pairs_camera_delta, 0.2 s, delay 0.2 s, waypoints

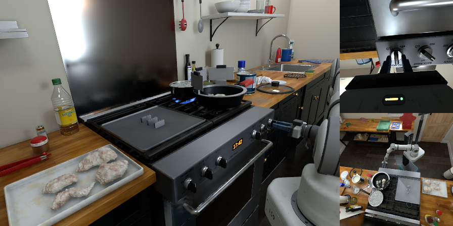R 561 59 1064, -68 -21 70, -73 29 -62, 29. Base. Camera 1331, -7 -93 -35

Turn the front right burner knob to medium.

position x=-5 y=+0 z=+4 rotation rx=+0.0 ry=+0.1 rz=+0.2 grip=-3 | base forward=+0 left=+0 turn_left=+0.0
